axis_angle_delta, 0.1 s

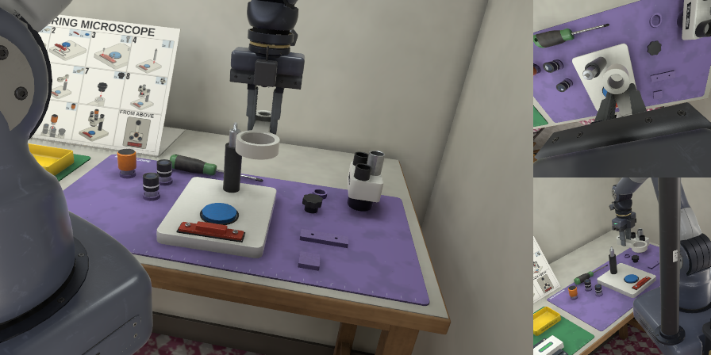R 516 24 949, 0 0 -100, 46 -89 0, 26. Base. Camera -58 -331 1177, 78 46 -43, 54 -84 9

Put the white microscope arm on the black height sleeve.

position: -1.0 3.9 1.7; rotation: 0.48 0.39 -0.79 0.7; gripper: 1.5
